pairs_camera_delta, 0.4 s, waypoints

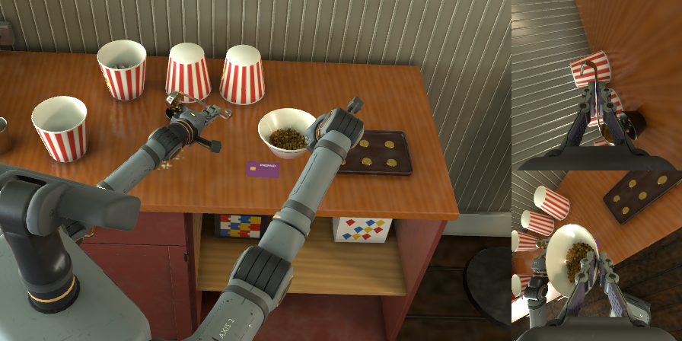R 132 -65 1399, -13 5 99, 72 69 6, 7. L -111 -154 1659, 45 -40 80, -31 77 56, 2. Camera 2125, 4 -67 -74

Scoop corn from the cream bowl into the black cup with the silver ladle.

R: position x=+0 y=+0 z=-1 rotation rx=+0.1 ry=-0.6 rz=+0.2 grip=-6 | L: position x=+7 y=+24 z=+18 rotation rx=+7.4 ry=-7.7 rz=+7.5 grip=-2
